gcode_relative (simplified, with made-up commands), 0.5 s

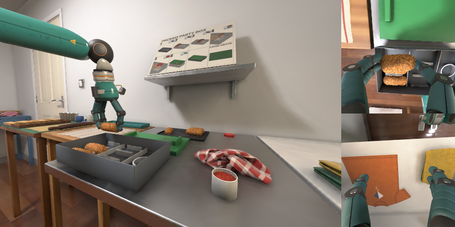R 379 -493 236, 0 0 -100, 0 100 0, 126, tips 0 -75 146, 12 74 147, -12 74 147. L 455 390 91, 14 4 -99, -2 -100 -4, 69, tips 0 44 146, 12 -42 147, -12 -44 147. Base. Head 24 4. Camera 177 37 160, 91 40 -7, 40 -92 0

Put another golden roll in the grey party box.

T2 G91 G1 X-1.6 Y0.1 Z-17.0 A0.0 B0.0 C0.5 S53.6
